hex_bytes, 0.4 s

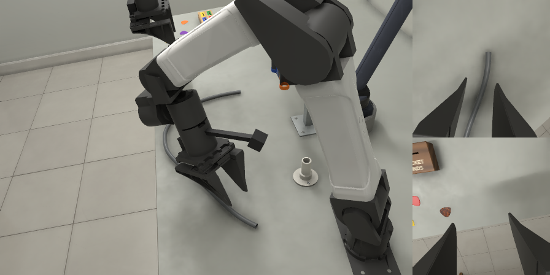R -152 450 923, 4 100 2, 9 1 -100, 75. L -17 519 416, 23 94 -27, -70 -4 -71, 40. Camera 570, -9 67 74, 99 13 0

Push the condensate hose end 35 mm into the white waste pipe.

8008008008008008000007D78158547F38368357ED
